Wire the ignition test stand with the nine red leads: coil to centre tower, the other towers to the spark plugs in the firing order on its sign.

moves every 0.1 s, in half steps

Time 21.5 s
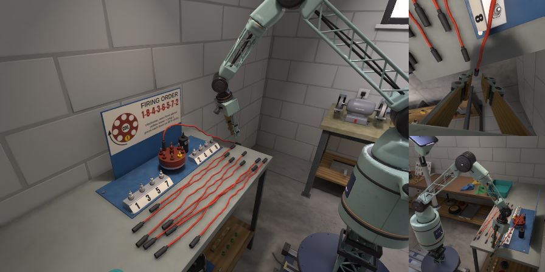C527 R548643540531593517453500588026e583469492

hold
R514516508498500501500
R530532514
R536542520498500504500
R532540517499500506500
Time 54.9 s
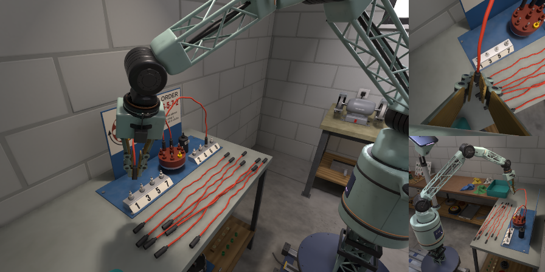C527 R446601392473594522593519533015e572469400

R498426501548482524500
R498428504547480525500
R497428507545478526500
R498430511540476526500
R501434523537476524500
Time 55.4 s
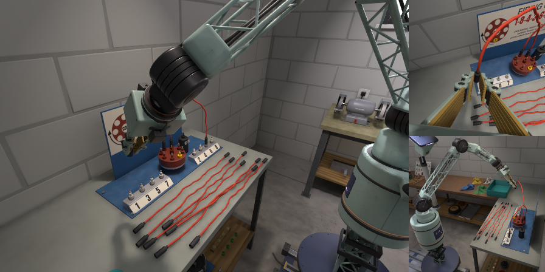C527 R446581393447571546578520559015e585458390

R501442535534476523500
R507470548531476518500
R517504560528474511500
R524544568523476502500
R530574569517478496500
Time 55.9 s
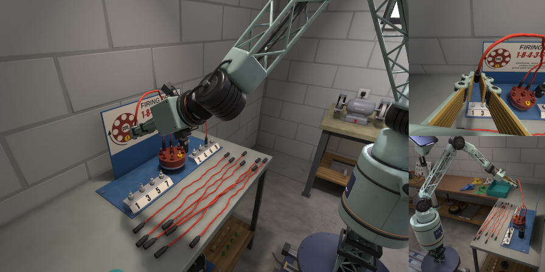C527 R450578407427550546559512580015e590452395

R529592567510488489500
R525600565501498483500
R516604559497504481500
R508604554496506483500
R497598540496504486500
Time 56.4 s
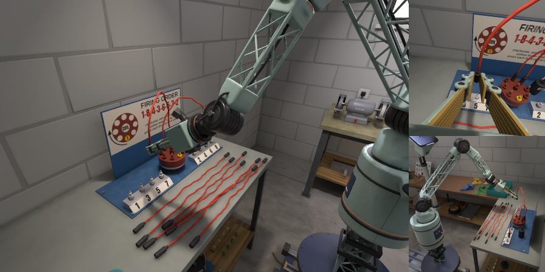C527 R455605424431557545556503583015e579460403

R487590527496504490500
R483582518497502492500
R483572511498500494500
R490558506501500497500
R495546503
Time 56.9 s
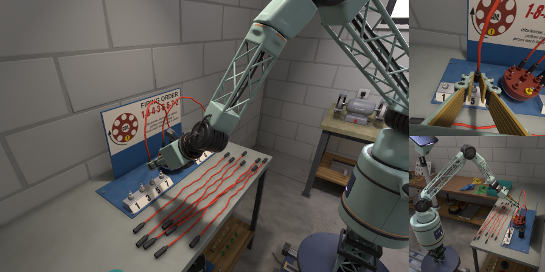C527 R451626429437563545558500581015e567474404

R499534503
R499524503
R500514500
R500506500
hold
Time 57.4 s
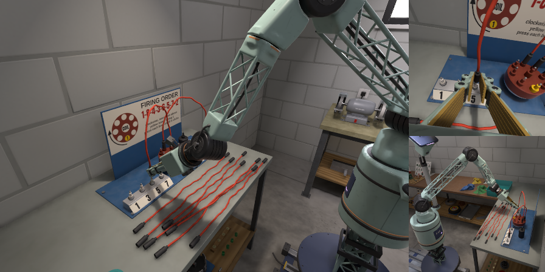C527 R451632429436562545558500581015e564478403

hold
R500500500
hold
hold
R500504500
R500512500502500503500
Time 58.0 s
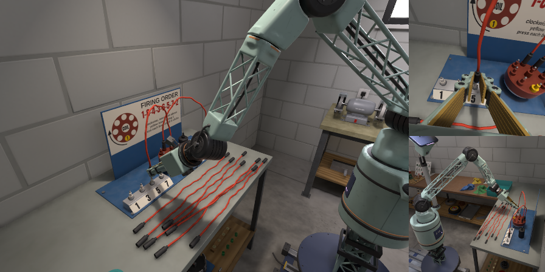C527 R451633429436562545558500581015e564478403

R500518500
R499518498
R500516500
R500516500
R500512500
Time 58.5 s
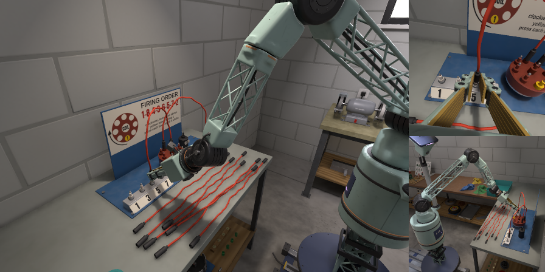C527 R451637429435561546558500581015e562482402

hold
hold
hold
R500512500
R500524500
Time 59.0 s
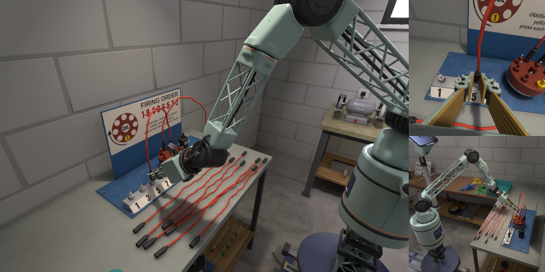C527 R451639429435561546558500581015e561483402

R500530500
R501530502
R501532502
R500532500
R500534500
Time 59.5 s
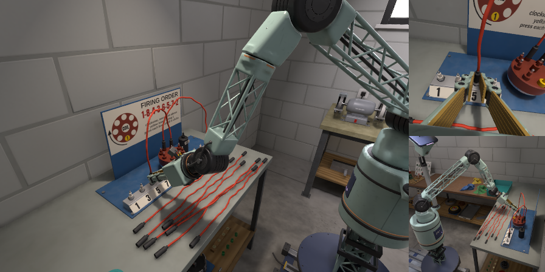C527 R451641429434558547558500581015e559486401

R500530500
R501518502
R501504502
R501498502
R500494500
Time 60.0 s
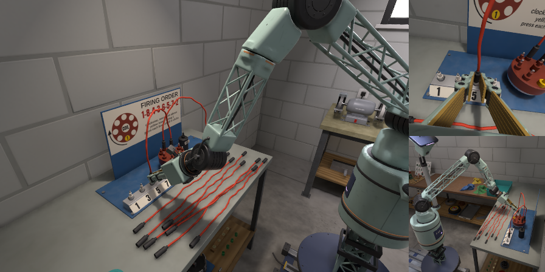C527 R451640429436561546558500581015e560485402

hold
hold
R500500500
R500506500
hold
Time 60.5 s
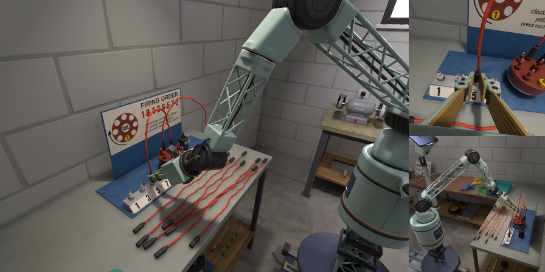C527 R451640429435560546558501582015e560485402

R500506500
hold
hold
hold
R500500500
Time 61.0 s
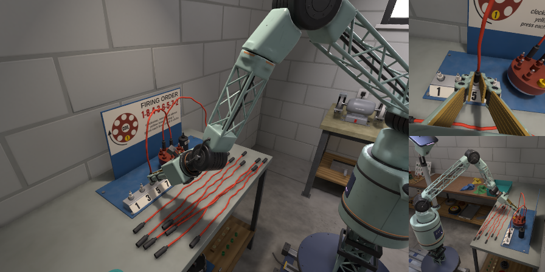C527 R451640429435561546558500581015e560485402

hold
hold
hold
R500500500500500500512
hold
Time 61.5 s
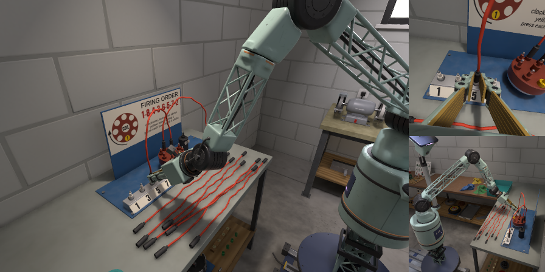C527 R451640429435561546558500581015e560485402

hold
hold
hold
hold
R507494496
R522478486
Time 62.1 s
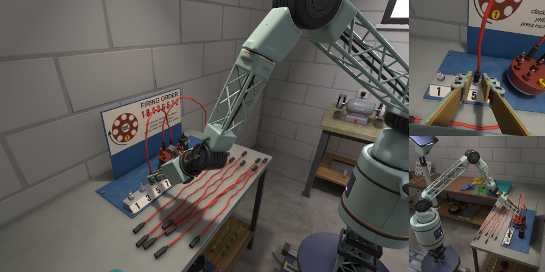C527 R451640429435561546558500581027e560484402

R541460479503498498500
R558448480510494494500
R570454491518492484500
R570470510529490475500
R563486521536488467500
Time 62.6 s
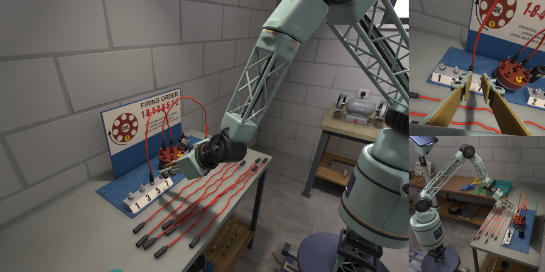C527 R467629426438561549551484585027e570472398

R556500528539488464500
R552504533539490464500
R549510535536492460500
R547512537535492459500
R545510538533492458500
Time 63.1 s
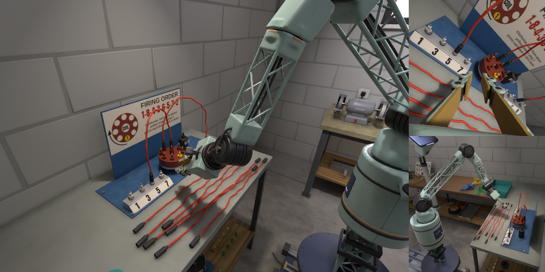C527 R481630435452561563528443577027e571472396

R545510538531492456500
R545510538528494454500
R545512538525494453500
R545512538521494451500
R544510536518494450500
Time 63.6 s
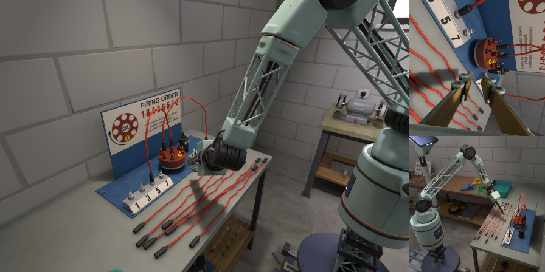C527 R494633445472561574492422562027e568475396

R544508536515496450500
R542510537512496448500
R541512538509496447500
R544512539504498447500
R541510538500498448500
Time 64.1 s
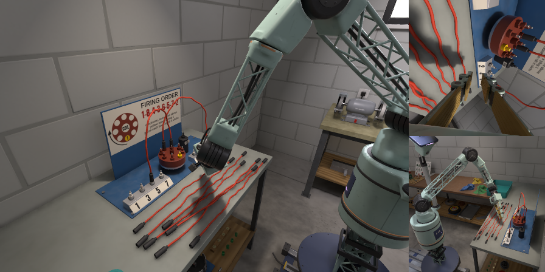C527 R505635455497562579452430553027e564480401

R541508538496498448500
R539510539491498449500
R537514540487498449500
R537516540483500451500
R539516539480500454500
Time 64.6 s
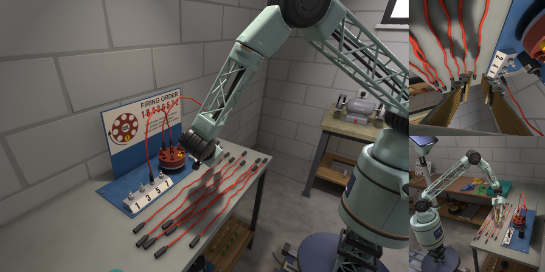C527 R515638464522564574426462555027e558485412

R541520542477500456500
R544526543478502462500
R541530538486504474500
R533524529492504484500
R517512515
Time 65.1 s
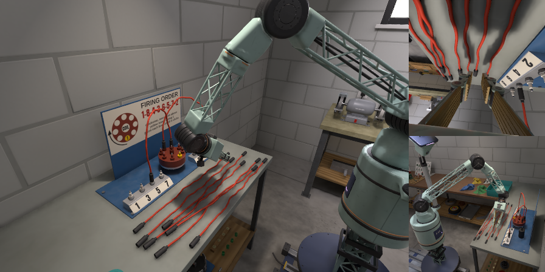C527 R526644475545565562420498560027e553492426

hold
hold
hold
hold
R513506517500500500496
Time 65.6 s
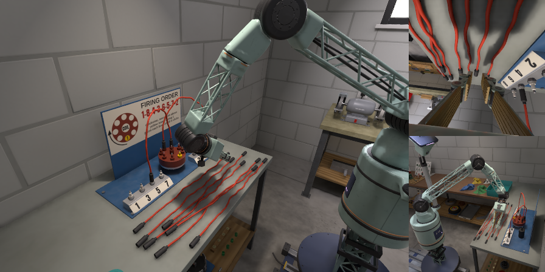C527 R528645476546564561420500560027e553492426

R527514535
R533520545
R532522543
R527524535
R520524528
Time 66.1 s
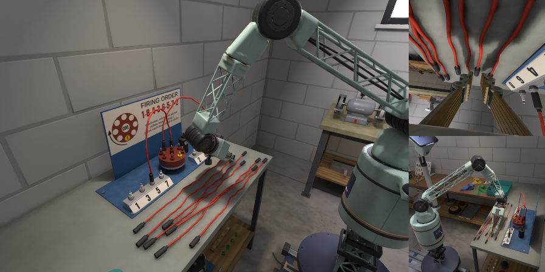C527 R536651487546564561420500560023e552492434

R513522517
R508522509
R502516503
R501510502500500500477
hold
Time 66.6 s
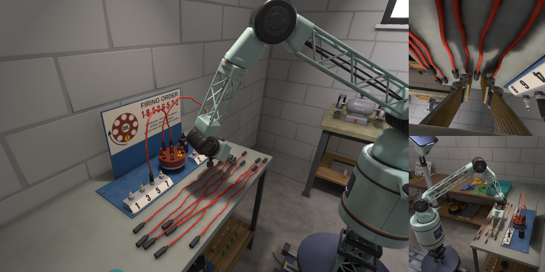C527 R537655489547564561420500560023e551496436

hold
hold
hold
hold
hold
hold
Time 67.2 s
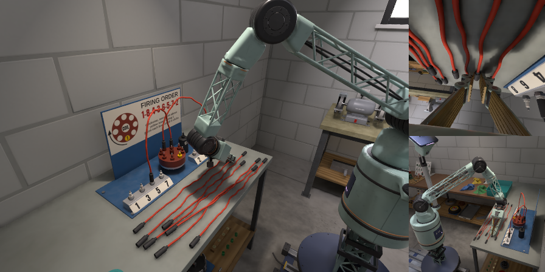C527 R537655489546564561420500560015e551495436

R500474500499500503500
R498448501497504507500
R493424497491512515500
R488418496482518523500
R483422492476524529500
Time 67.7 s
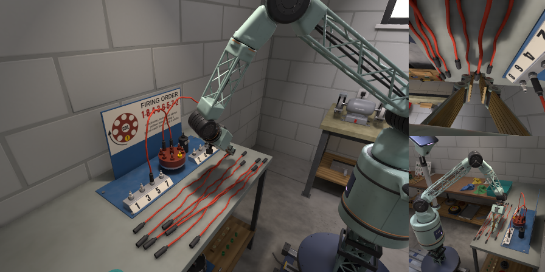C527 R536641488542572554425495566015e561479439

R475436490471528533500
R470450486471530533500
R468460483469530534500
R464468478469530534500
R463472476470530535500
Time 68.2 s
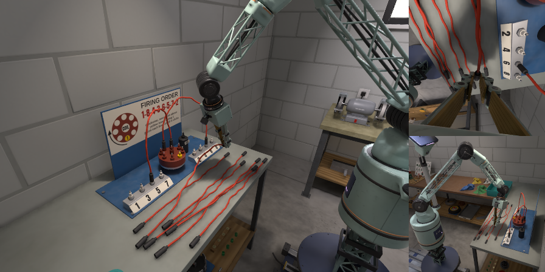C527 R528628484527593524446494584015e579458451

R460476474470532535500
R457480470471532537500
R455482467473532539500
R453480463475532539500
R453478459479534537500
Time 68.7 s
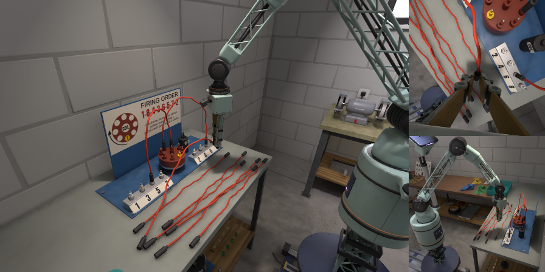C527 R517622475498600499474501597015e592447458

R448478455481534538500
R447480453487532535500
R449482454490530533500
R452486455494528528500
R461486461498524523500
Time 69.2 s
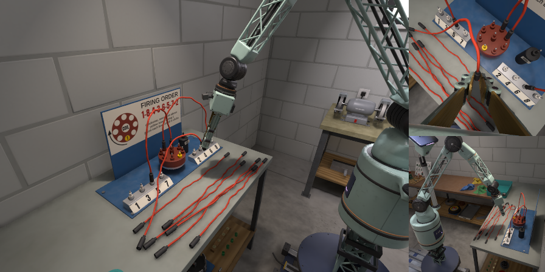C527 R503617463468595494502507600015e598441453

R462486463500520519500
R462488463501518516500
R457488459504520517500
R443484448507526519500
R432480446510530520500
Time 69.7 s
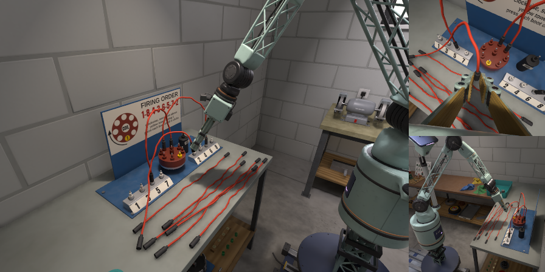C527 R492614452453588505522506597015e596441441

R429486462511532517500
R429490479511532514500
R433500491510530512500
R430506514512536511500
R431516537512544511500
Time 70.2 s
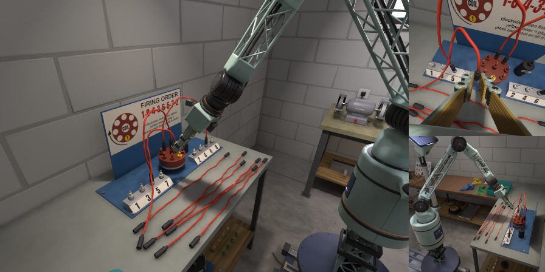C527 R474613448449581528550501586015e586449427

R434522549510544508500
R439522558510542508500
R446518556507532507500
R451516550504520507500
R462510545503510505500
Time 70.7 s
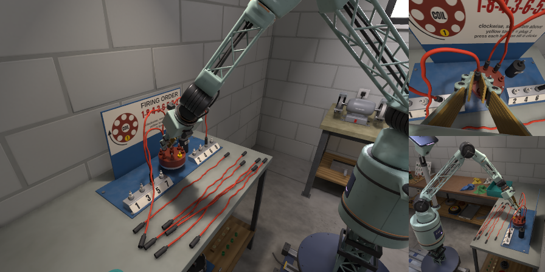C527 R459619461459578548576499565015e571465425

R468506539503504505500
R474504531
R481502519
R491502508
R498500504
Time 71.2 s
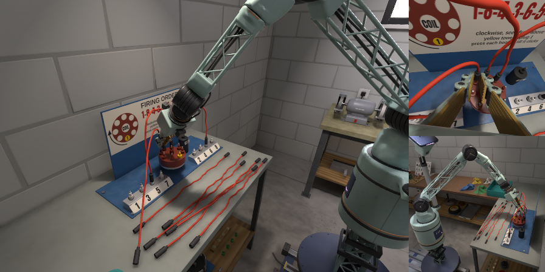C527 R453620468459576550577500564015e568469428

hold
R498500501498500501500
hold
hold
hold
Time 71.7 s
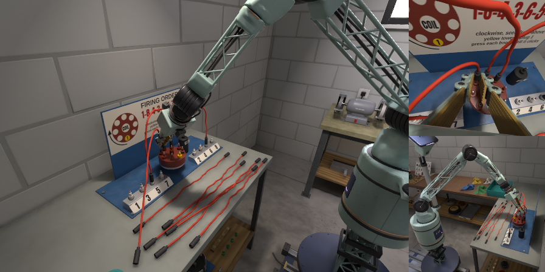C527 R453620468458576549577501564015e568469428

hold
hold
R501500502
hold
hold
hold
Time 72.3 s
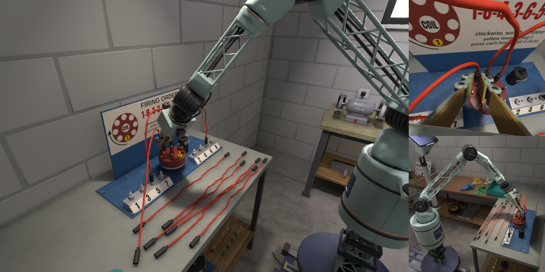C527 R453620468458576549577501564015e568469429

R500506500503500501500
R497514499504500502500
R497520499
R500518500503500501500
R502516499
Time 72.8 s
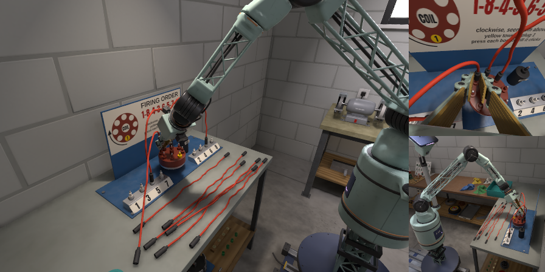C527 R453624469458575551577500564015e566471428

R502514499
R500510500
hold
hold
hold
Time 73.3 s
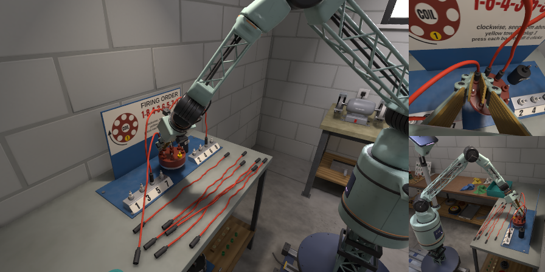C527 R453626468458575551577500564015e565473427

R501514502
R499526503
R498534501
R499536503
R501538502
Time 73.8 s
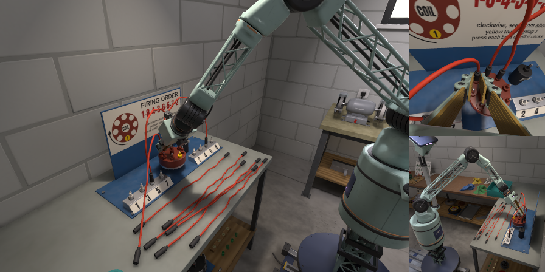C527 R453628468456572553577500564015e564475426

R499542503
hold
R499532503
R499518503
R499504503
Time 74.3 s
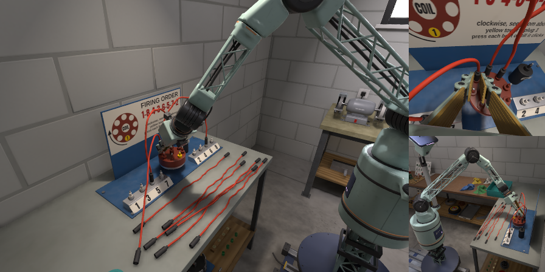C527 R453629468457574553577500563015e563475426

R499498503
R499494503
hold
hold
R500500500
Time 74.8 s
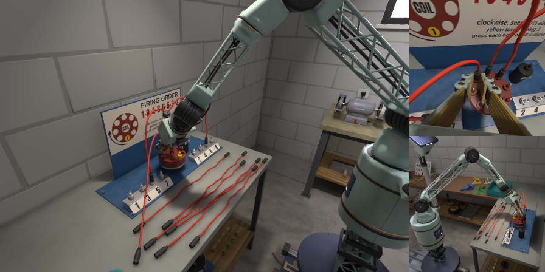C527 R453629468458575551577500564015e564474428

R500506500
hold
hold
R500500500500500500500
hold
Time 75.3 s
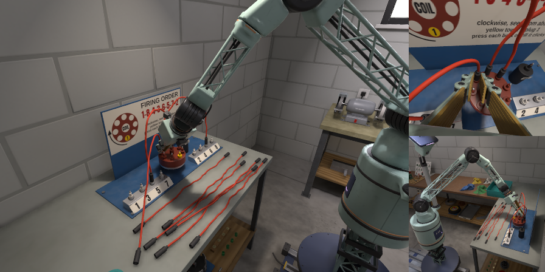C527 R453629468457574552577500564015e564474427

hold
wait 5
R500500500500500500511
hold
hold
hold
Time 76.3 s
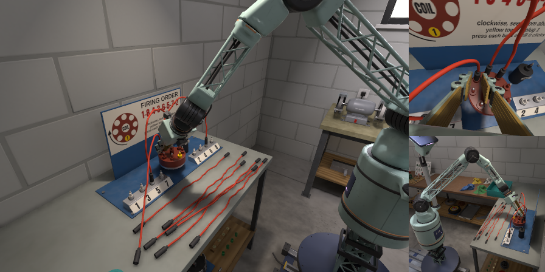C527 R453629468457574552577500564027e564474427

R502496496
R511478488499500498500
R521458477497500499500
R534442464494498502500
R546438457489498505500
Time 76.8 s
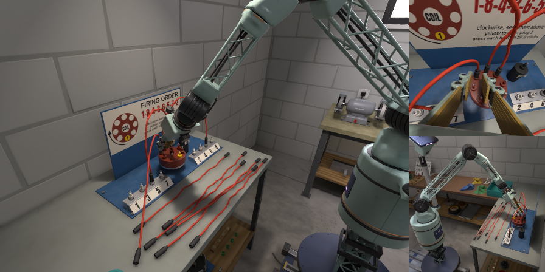C527 R458621463456575550576502565027e570467425

R560440450478500510500
R572452445464502514500
R573470444455504512500
R566488444452506507500
R544504443454506503500
